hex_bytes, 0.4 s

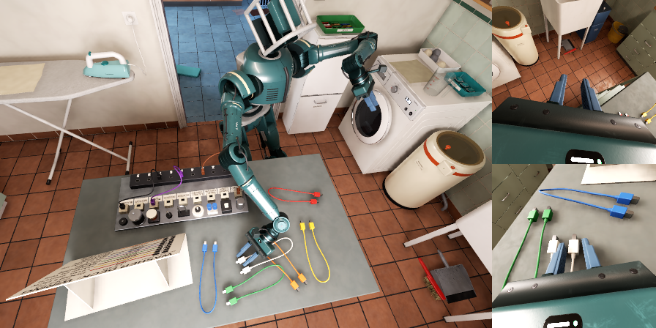R 47 952 213, -65 58 -50, -61 0 79, 31. L 588 650 774, 65 65 -39, -51 -1 -86, 28. Base. Camera 968, 5 82 57, 100 -6 0

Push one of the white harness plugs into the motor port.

80D7FD7FA80180C809FE1800800800800800800BEE800800800
